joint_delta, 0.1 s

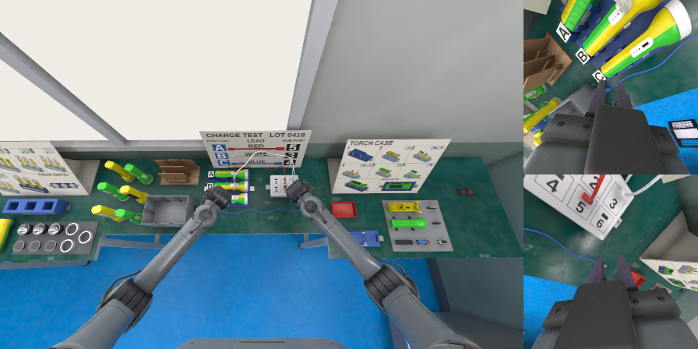R joints 12 16 -43 78 2 -79 -12, 459 -187 902, 20 -29 -94, 75 -57 34, 25. L joints 6 18 -38 87 5 -80 -16, 433 199 912, 19 26 -95, -73 -60 -31, 21. Torso joints 680. Base. Head 0 69. Camera 216 0 1787, 36 0 -93, 0 -100 0

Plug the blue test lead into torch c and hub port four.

R519501476484475455471500 L520507485481471459469500 B500500500 E501500
